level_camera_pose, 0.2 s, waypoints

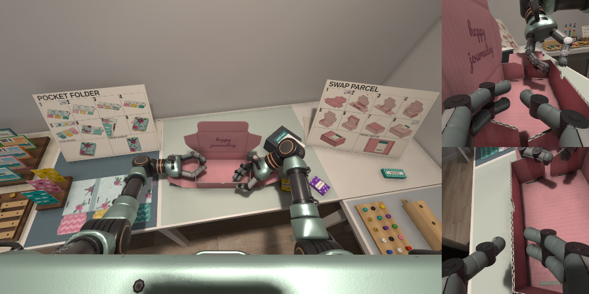R 68 680 294, -71 69 -17, 0 24 97, 23, tips 0 -21 145, 12 18 146, -12 21 147. L -75 673 368, 99 10 12, 10 16 -98, 11, tips 0 14 146, 12 -13 147, -12 -14 146. Base. Head 0 56. Camera 1546, 0 83 56, 100 0 0
R517670324429569483500524597023t500500500i500500500m500500500 L481668342599510512510516402011t500500500i500500500m500500500 B500500500 E500500

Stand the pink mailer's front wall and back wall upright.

R524665325430570487498517599014t500505501i500495500m500494500 L482670341599508512510516402011t500502501m500501500
